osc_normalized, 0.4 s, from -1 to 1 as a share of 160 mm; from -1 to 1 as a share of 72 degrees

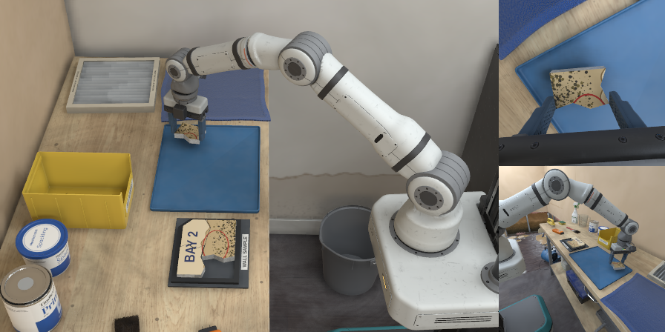R 628 -394 52, 0 0 -100, -90 43 0, 75. Base. Camera 539 1018 1237, -4 -73 -68, -100 5 1

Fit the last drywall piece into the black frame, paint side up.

[-0.082, 0.459, 0.147, -0.001, -0.002, -0.372, -0.19, 0.000, 0.000, 0.000]
